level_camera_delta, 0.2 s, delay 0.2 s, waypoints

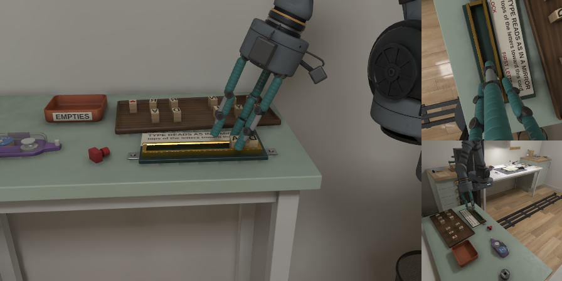R 42 302 654, -38 92 -4, -54 -19 82, 41. Camera 342, 1 43 90, 100 -2 0

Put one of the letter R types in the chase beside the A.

R489476519501500498500
